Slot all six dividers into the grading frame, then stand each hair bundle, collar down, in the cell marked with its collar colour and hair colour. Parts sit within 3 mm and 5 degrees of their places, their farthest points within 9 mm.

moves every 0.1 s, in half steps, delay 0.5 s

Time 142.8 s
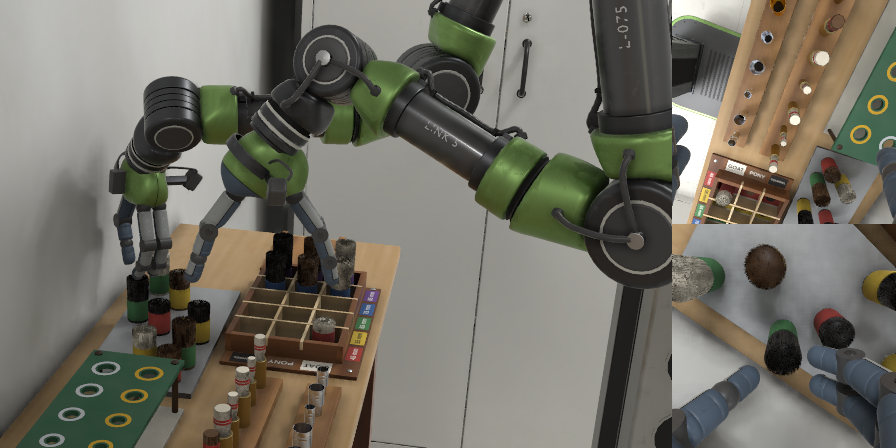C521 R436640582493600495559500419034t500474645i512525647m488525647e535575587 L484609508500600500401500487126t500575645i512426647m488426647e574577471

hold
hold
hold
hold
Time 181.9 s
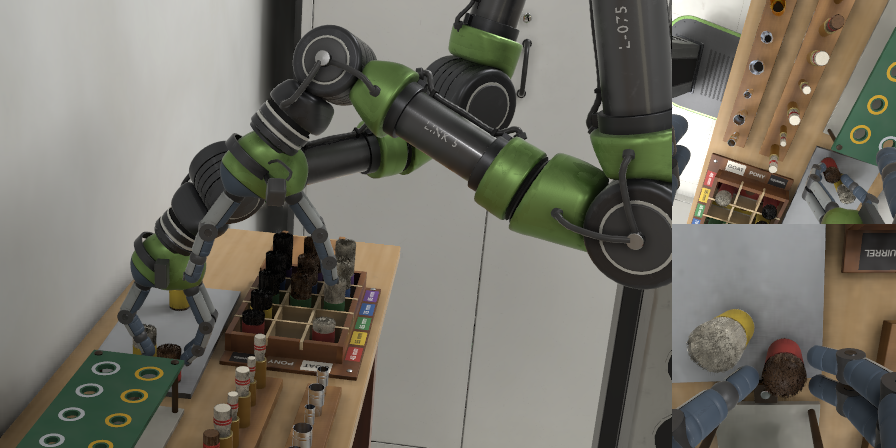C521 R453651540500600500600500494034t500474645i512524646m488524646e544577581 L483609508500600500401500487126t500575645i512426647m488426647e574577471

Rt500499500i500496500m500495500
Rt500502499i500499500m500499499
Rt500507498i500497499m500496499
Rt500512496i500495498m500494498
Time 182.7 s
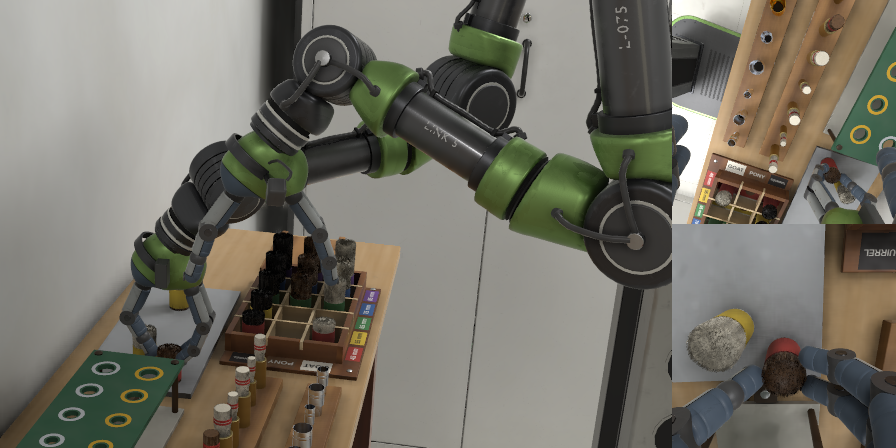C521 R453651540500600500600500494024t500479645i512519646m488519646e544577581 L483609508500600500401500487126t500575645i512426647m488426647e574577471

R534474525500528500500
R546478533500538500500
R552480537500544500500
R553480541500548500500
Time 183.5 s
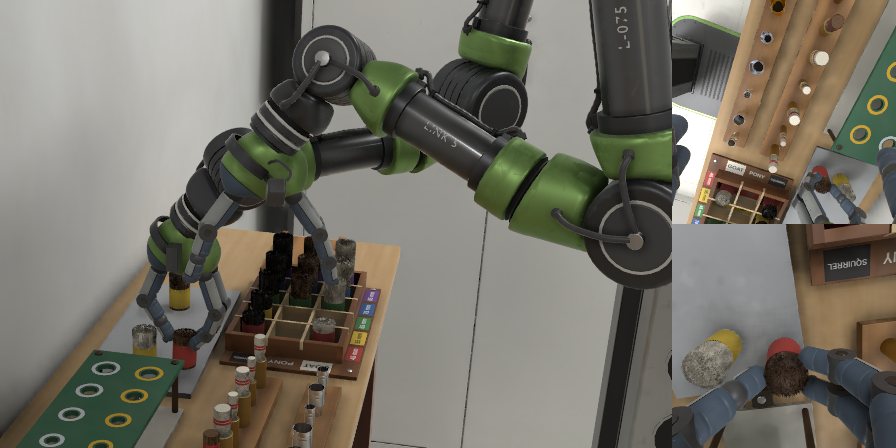C521 R460646544500600500597500475022t500480645i512519646m488518646e550579584 L483609508500600500401500487126t500575645i512426647m488426647e574577471

R554482538502548499500
R555482540500548500500
R555482540500548500500
R555482540500548500500
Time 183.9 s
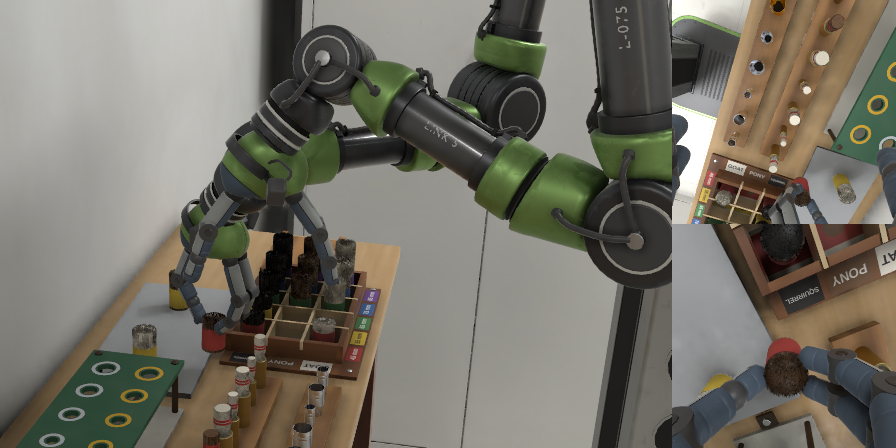C521 R467644550499600499588500453022t500480645i512519646m488518646e555580587 L483609508500600500401500487126t500575645i512426647m488426647e574577471

R553482541501548497500
R553486539501546497500
R553494539501546497500
R547510535500540500500
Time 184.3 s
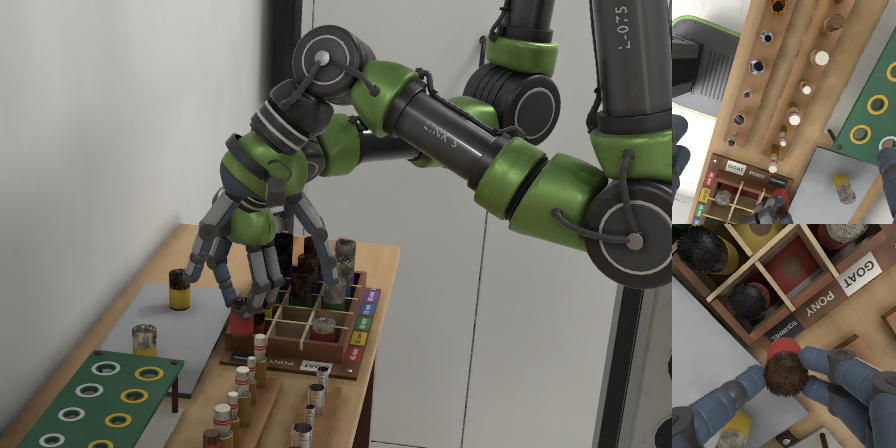C521 R476641556499600500573500431022t500480645i512519646m488518646e561580590 L483609508500600500401500487126t500575645i512426647m488426647e574577471

R536528524500530500500
R524534516500518500500
hold
R505512502
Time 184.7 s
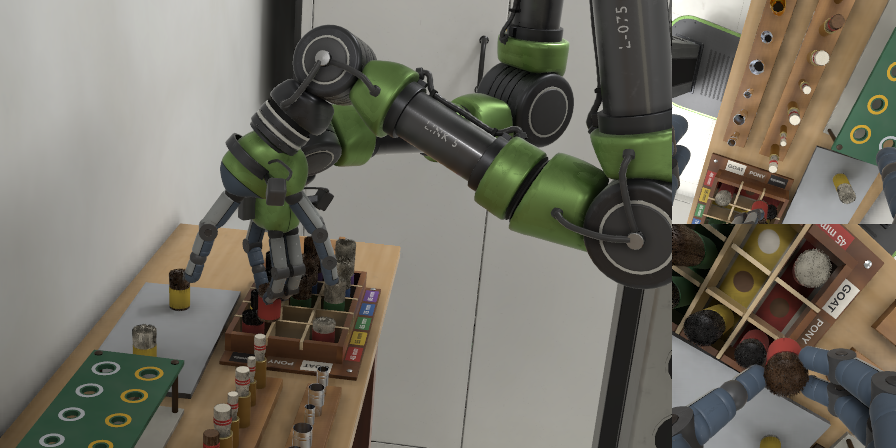C521 R484638563500600500552500414022t500480645i512519646m488518646e566580593 L483609508500600500401500487126t500575645i512426647m488426647e574577471

hold
hold
hold
R500516500
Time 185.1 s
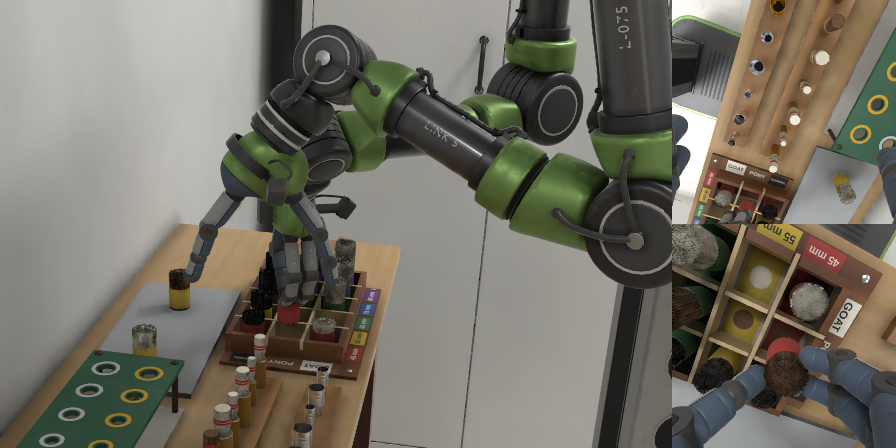C521 R490642567500600500537500407022t500480645i512519646m488518646e570580595 L484609508500600500401500487126t500575645i512426647m488426647e574577471

R500534500
R500542500
R500538500
R500528500
R503520501
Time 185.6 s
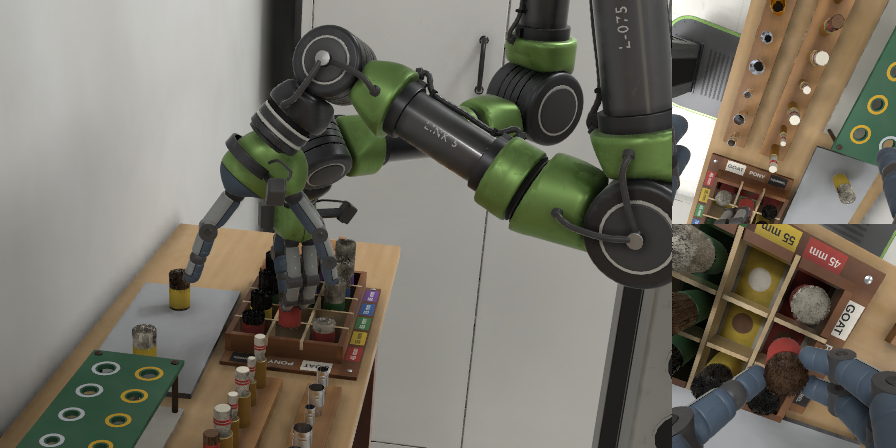C521 R490643567500600500536500407022t500480645i512519646m488518646e570580595 L483609508500600500401500487126t500575645i512426647m488426647e574577471

R503512501
hold
hold
hold
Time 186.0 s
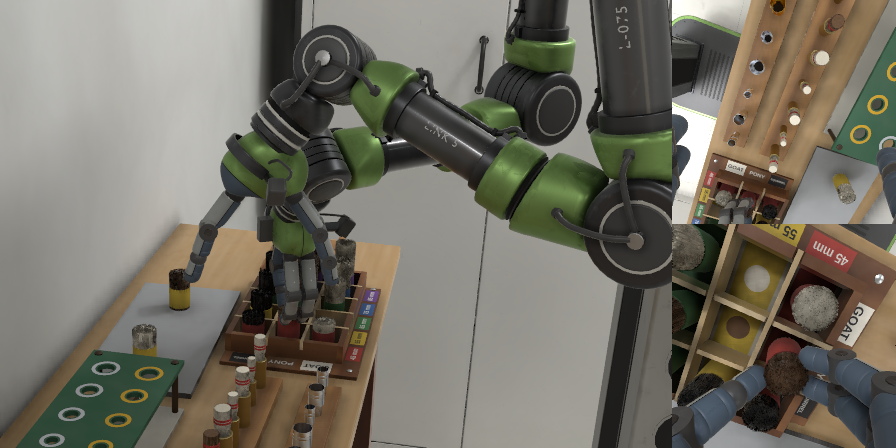C521 R489649567500600500537500407022t500480645i512519646m488518646e569580595 L483609508500600500401500487126t500575645i512426647m488426647e574577471

Rt500505499i500496499m500496499
Rt500501500i500500501m500500501
Rt500499500i500502500m500502500
Rt500497500i500503500m500503500
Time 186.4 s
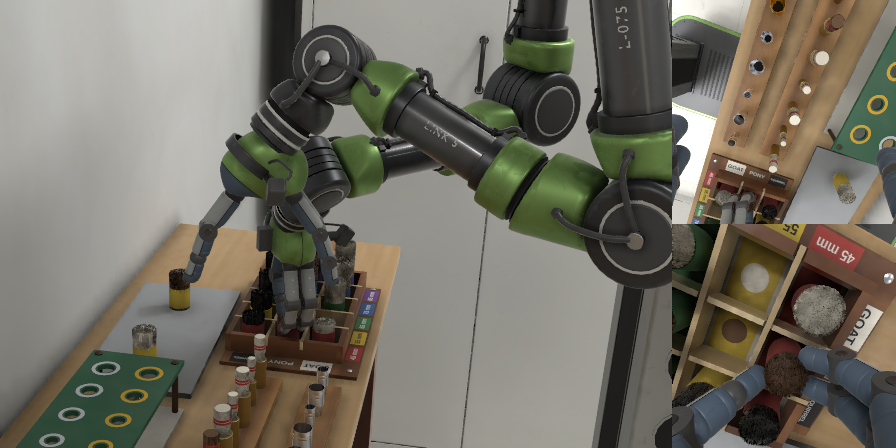C521 R489652567500600500537500407021t500480645i512519646m488518646e569580595 L484609508500600500401500487126t500575645i512426647m488426647e574577471

Rt500496499i500504499m500504499
Rt500497500i500503500
Rm500503500
Rt500499500i500502500
R502486499t500499500
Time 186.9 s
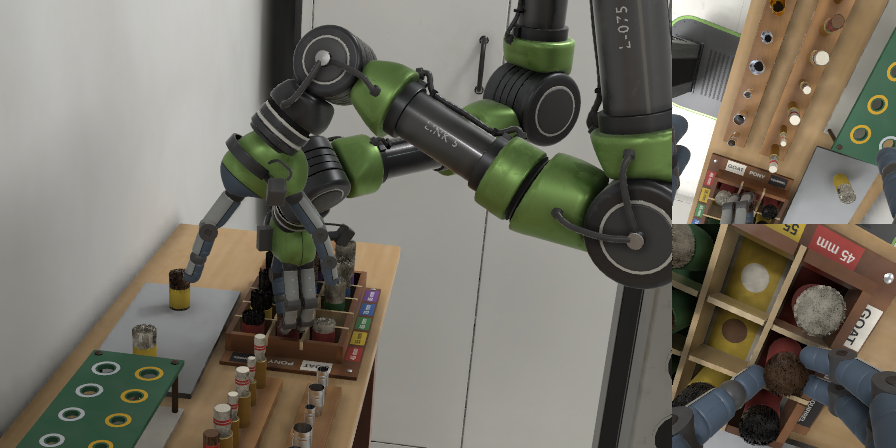C521 R489652567500600500536500407025t500478645i512520646m488520647e569580595 L483609508500600500401500487126t500575645i512426647m488426647e574577471

R502464499i500501500m500501500
R485448510500496500500
R457446528500492500500
R427458549500486500500
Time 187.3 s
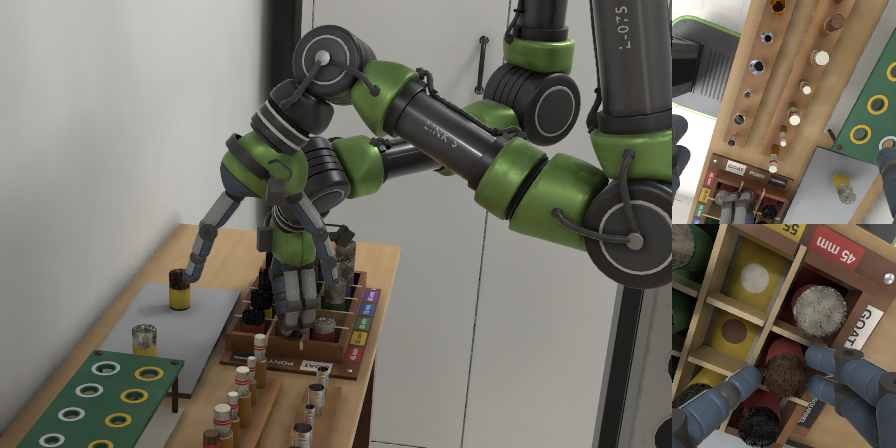C521 R489652567500600500537500407032t500475645i512524646m488524646e569580595 L483609508500600500401500487126t500575645i512426647m488426647e574577471

R403476565500482500500
R391490572500480500500
R384496577501478502500
R384498577503478501500
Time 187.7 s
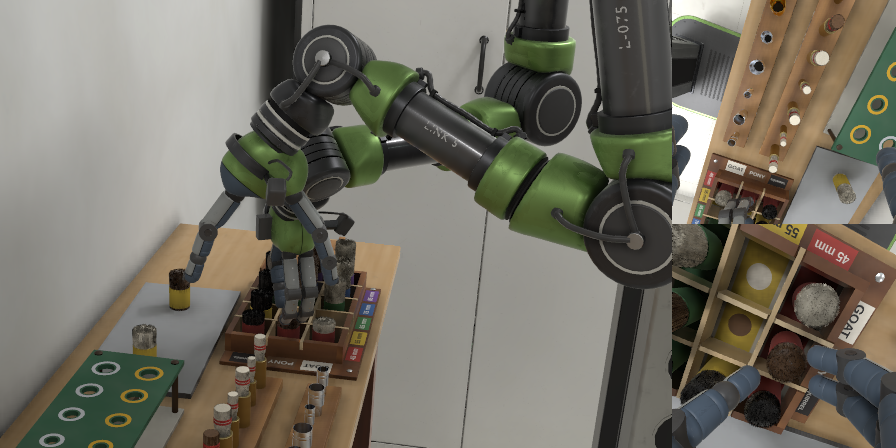C521 R488647568500600500537500407033t500474645i512524646m488525646e569580595 L483609508500600500401500487126t500575645i512426647m488426647e574577471

R386498576503478501500
R397498570501480502500
R415498556501484502500
R442498538
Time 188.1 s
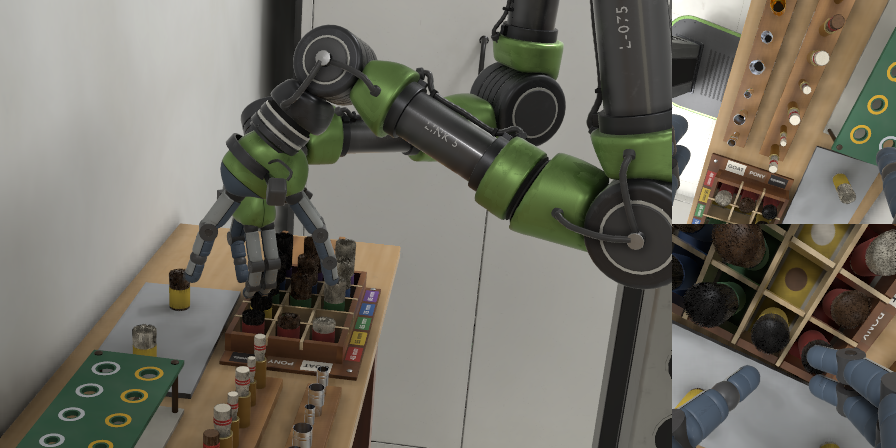C521 R473643578501600499546499411033t500474645i512524646m488525646e563580592 L483609508500600500401500487126t500575645i512426647m488426647e574577471

R470498521501494502500
R489498509
hold
hold
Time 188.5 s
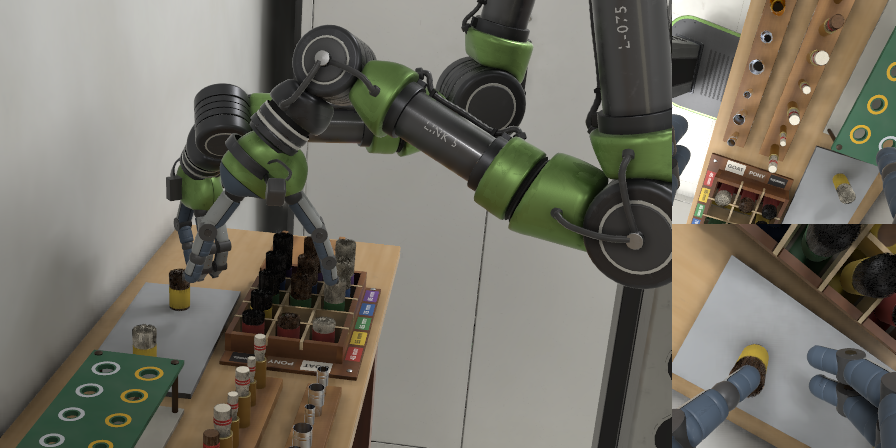C521 R455643590501600499556499417033t500474645i512524646m488525646e550579590 L483609508500600500401500487126t500575645i512426647m488426647e574577471

hold
R502512499
R502524499
R502532499
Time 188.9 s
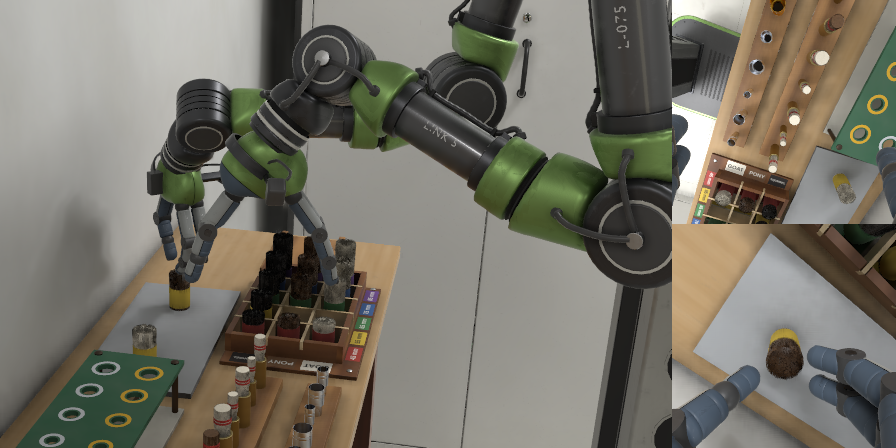C521 R449643593501600500559499420033t500474645i512524646m488525646e545578590 L483609508500600500401500487126t500575645i512426647m488426647e574577471

R504532498
R502522499
hold
hold
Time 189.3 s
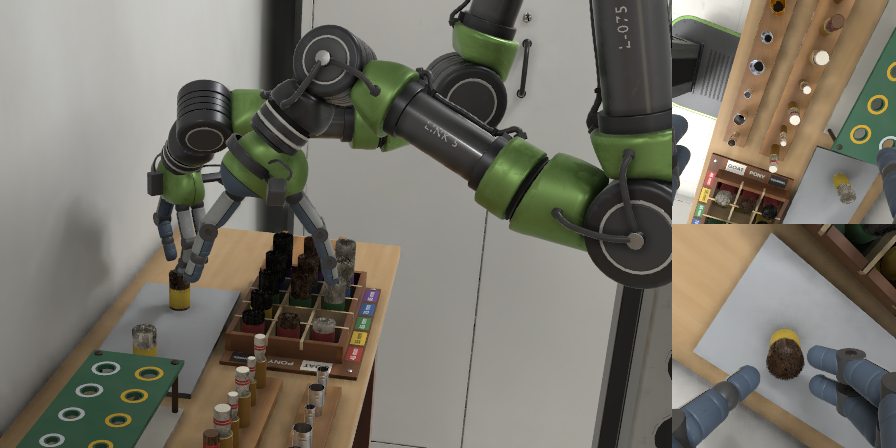C521 R449643593500600500559500419033t500474645i512524646m488525646e545578590 L483609508500600500401500487126t500575645i512426647m488426647e574577471

R503500501
hold
hold
Rt500504500i500496500m500496500
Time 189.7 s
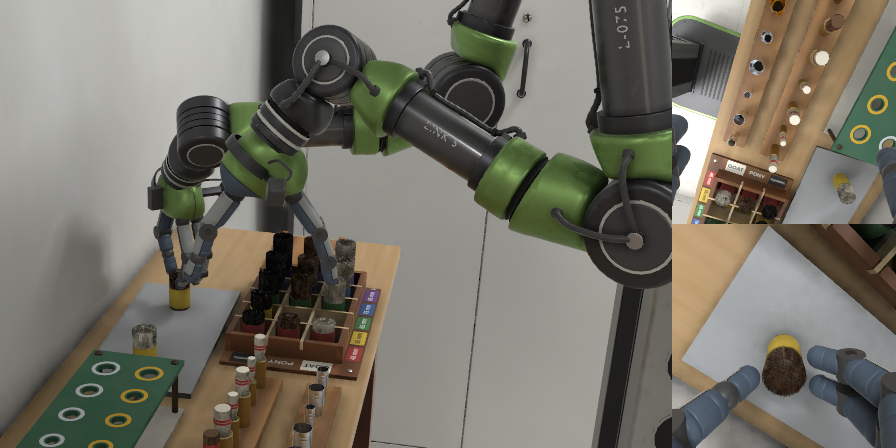C521 R449648593500600500559500420033t500474645i512524646m488525646e544578590 L483609508500600500401500487126t500575645i512426647m488426647e574577471

hold
Rt500504500m500496500
Rt500504500i500496500m500496500
Rt500504500m500496500
Rt500499500i500496500m500501500
Rt500503499i500499500m500498499
Rt500507497i500496498m500494498
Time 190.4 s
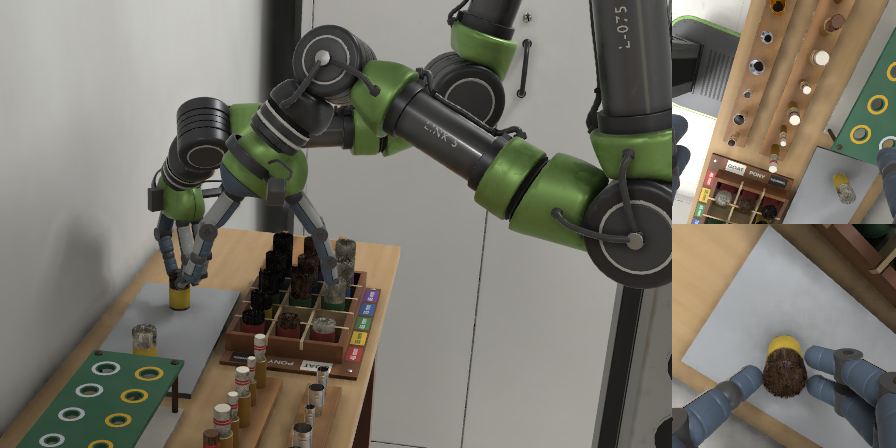C521 R449649593500600500559500420028t500477645i512522646m488522646e544578590 L483609508500600500401500487126t500575645i512426647m488426647e574577471

Rt500508497
Rt500507498
R502486499i500495499
R502462499
R525444492500498500500
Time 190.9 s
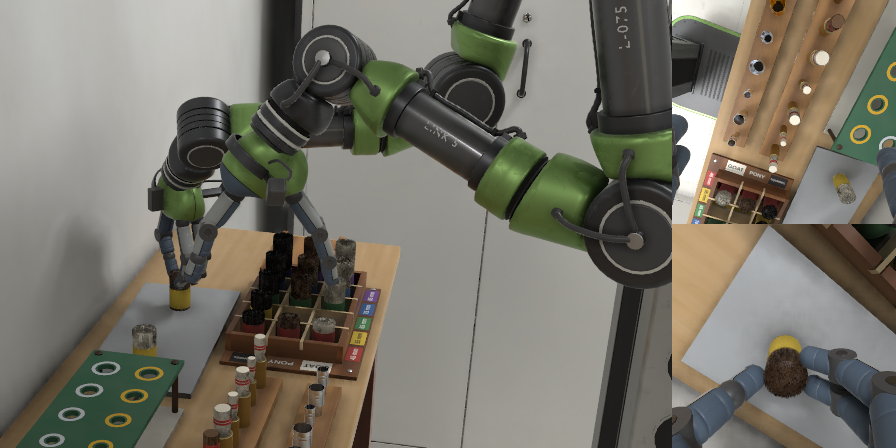C521 R449649593500600500559500420024t500479645i512520646m488520646e544578590 L483609508500600500401500487126t500575645i512426647m488426647e574577471

R561438480500492500500
R599444468500488500500
R624450459500486500500t500507498i500494498m500493498
R634454457500484500500t500509497i500493498
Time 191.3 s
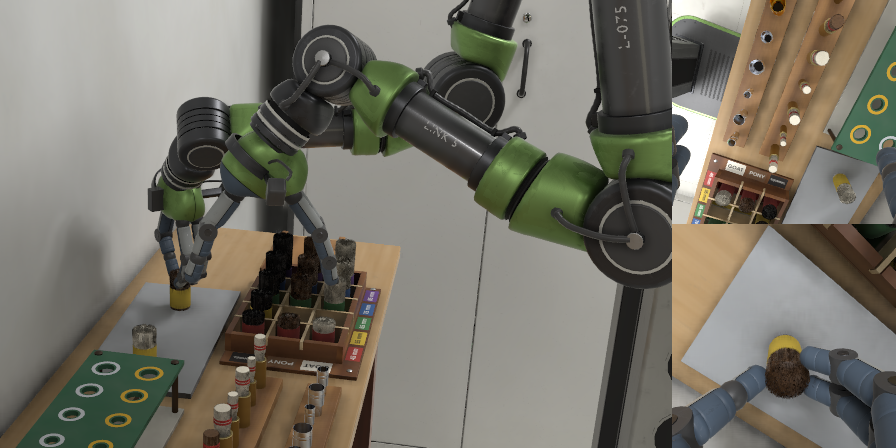C521 R449648593500600500559500419022t500480645i512519646m488520646e544578590 L483609508500600500401500487126t500575645i512426647m488426647e574577471

R635458456500484500500m500492498
R632474458500484500500
R626502460499486498500i500493498
R603530467499488498500
